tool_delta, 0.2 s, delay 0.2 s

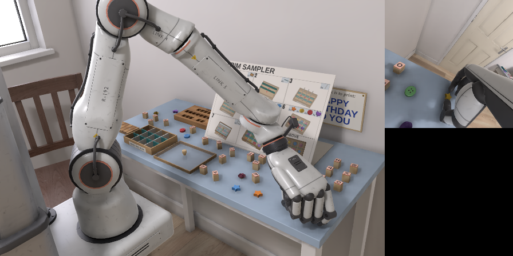R 235 624 715, 1 100 -3, 58 -2 -81, 15, tips 24 41 155, 25 93 157, 9 62 105, -14 57 94, -30 55 84. Base. Camera 623, -4 43 90, 100 8 0

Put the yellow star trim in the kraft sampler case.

R500500504500500500500t500500500i500500500m500500500r500500500l500500500 B500500500
